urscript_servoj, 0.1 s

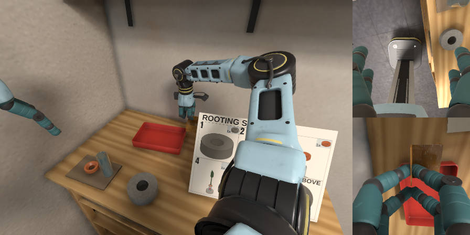R joints -16 112 -3 80 -74 76 65, 407 -605 157, -4 -14 -99, -28 95 -13, 0, tips 19 -5 130, 19 5 130, -19 4 130, -19 -4 130. L joints 130 -12 -109 44 -44 101 -36, 470 -76 371, 0 0 -100, 0 -100 0, 112, tips 19 66 131, 19 -66 131, -19 -66 131, -19 66 131. Torso joints 644. Base. Head -55 35. Camera 104 -76 581, 47 -67 -58, -82 -57 0
servoj([-0.2763, 1.9521, -0.0446, 1.3969, -1.2931, 1.3328, 1.1399]) # right
rq_move(255) # right
set_thumb([0.019, -0.005, 0.130]) # right
set_index([0.019, 0.005, 0.130]) # right
set_middle([-0.019, 0.004, 0.130]) # right
set_ring([-0.019, -0.004, 0.130]) # right
servoj([2.2734, -0.2125, -1.9098, 0.7620, -0.7597, 1.7635, -0.6367]) # left
rq_move(0) # left
set_thumb([0.019, 0.066, 0.131]) # left
set_index([0.019, -0.066, 0.131]) # left
set_middle([-0.019, -0.066, 0.131]) # left
set_ring([-0.019, 0.066, 0.131]) # left
set_torso([0.644])
set_base([0.000, 0.000, 0.0000])
set_head([-0.9611, 0.6125])

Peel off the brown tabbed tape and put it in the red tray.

servoj([-0.6404, 2.0495, 0.2203, 1.2967, -1.1864, 1.2043, 1.1620]) # right
set_thumb([0.019, 0.026, 0.107]) # right
set_index([0.019, -0.035, 0.092]) # right
set_middle([-0.019, -0.035, 0.092]) # right
set_ring([-0.019, 0.035, 0.092]) # right
servoj([2.2730, -0.2120, -1.9094, 0.7619, -0.7588, 1.7644, -0.6366]) # left
